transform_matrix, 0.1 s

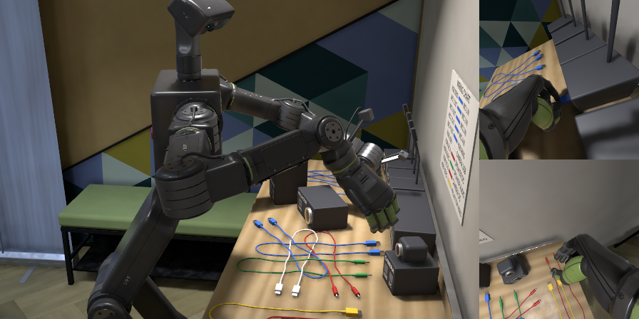R 415 -392 291, 29 46 -84, 60 -77 -21, 19, tips 15 30 124, 21 64 125, 4 64 125, -12 65 122, -27 67 109. L 620 253 31, 22 -1 -98, -13 -99 -2, 0, tips 14 -44 106, 18 -57 108, 7 -44 64, -10 -43 57, -22 -41 52. Base. Camera 76 -1408 794, 5 94 -35, 100 -5 0
right matrix: 0.748 0.596 0.290 0.415 0.440 -0.774 0.456 -0.392 0.496 -0.214 -0.841 0.291; gripper: 0.019; thumb: 0.015 0.030 0.124; index: 0.021 0.064 0.125; middle: 0.004 0.064 0.125; ring: -0.012 0.065 0.122; little: -0.027 0.067 0.109
left matrix: 0.967 -0.132 0.218 0.620 -0.133 -0.991 -0.013 0.253 0.217 -0.016 -0.976 0.031; gripper: 0.000; thumb: 0.014 -0.044 0.106; index: 0.018 -0.057 0.108; middle: 0.007 -0.044 0.064; ring: -0.010 -0.043 0.057; little: -0.022 -0.041 0.052
base: 0.000 0.000 0.000

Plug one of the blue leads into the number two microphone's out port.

right matrix: 0.750 0.596 0.288 0.417 0.439 -0.773 0.457 -0.393 0.495 -0.216 -0.842 0.290; gripper: 0.020; thumb: 0.015 0.030 0.125; little: -0.028 0.067 0.109
left matrix: 0.956 -0.193 0.220 0.620 -0.190 -0.981 -0.033 0.252 0.222 -0.010 -0.975 0.031; gripper: 0.001; thumb: 0.018 -0.033 0.107; index: 0.018 -0.062 0.108; middle: 0.007 -0.043 0.073; ring: -0.010 -0.041 0.065; little: -0.021 -0.039 0.057
base: 0.000 0.000 -0.001
